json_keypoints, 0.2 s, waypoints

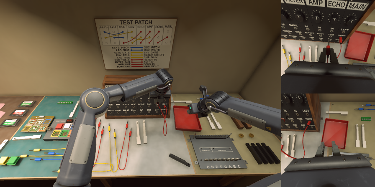R 518 -292 192, 50 7 -86, 14 -99 -1, 24. L 591 -105 196, 27 1 -96, 1 -100 -1, 12. Base. Head 0 42. Camera 58 -3 745, 74 0 -67, 0 -100 0
{"right": {"points": [457.8, -300.6, 295.4, 514.6, -269.9, 191.9, 520.7, -313.6, 191.7]}, "left": {"points": [558.2, -106.3, 311.4, 591.2, -121.3, 195.9, 591.0, -89.2, 196.1]}, "base": [0.0, 0.0, 0.000], "head": [-0.002, 0.733]}

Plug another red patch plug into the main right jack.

{"right": {"points": [426.3, -339.1, 308.7, 484.6, -306.3, 206.6, 492.1, -349.7, 206.5]}, "left": {"points": [547.3, -116.7, 263.0, 579.2, -126.5, 147.3, 578.9, -106.2, 147.3]}, "head": [-0.004, 0.733]}
